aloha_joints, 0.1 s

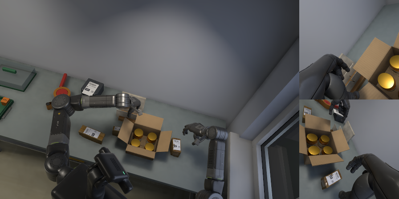R joints 92 32 -60 67 96 -84 -33, 598 -152 261, 0 0 -100, 39 92 0, 55, tips 15 12 125, 24 82 126, 6 82 126, -10 40 66, -21 39 59. L joints 92 46 -72 104 62 -85 54, 550 195 225, -1 0 -100, -100 1 1, 36, tips 15 -12 124, 15 -82 126, 6 -44 75, -10 -40 66, -22 -40 60. Torso joints 243. Base. Camera -179 -203 1387, 58 25 -77, 57 -81 16
[1.613, 0.807, -1.252, 1.822, 1.082, -1.489, 0.951, 0.38, 0.015, -0.012, 0.124, 0.015, -0.082, 0.126, 0.006, -0.044, 0.075, -0.010, -0.040, 0.066, -0.022, -0.040, 0.060, 1.601, 0.554, -1.043, 1.166, 1.678, -1.466, -0.567, 0.57, 0.015, 0.012, 0.125, 0.024, 0.082, 0.126, 0.006, 0.082, 0.126, -0.010, 0.040, 0.066, -0.021, 0.039, 0.059, 0.243, 0.000, 0.000, 0.000]

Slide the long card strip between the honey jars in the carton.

[1.620, 0.796, -1.289, 1.655, 0.993, -1.510, 1.049, 0.24, 0.015, -0.022, 0.124, 0.015, -0.071, 0.126, 0.006, -0.044, 0.074, -0.010, -0.040, 0.065, -0.022, -0.040, 0.060, 1.599, 0.554, -1.043, 1.168, 1.678, -1.465, -0.567, 0.58, 0.015, 0.012, 0.125, 0.024, 0.083, 0.126, 0.006, 0.082, 0.126, -0.010, 0.040, 0.066, -0.021, 0.039, 0.059, 0.244, 0.000, 0.000, 0.000]
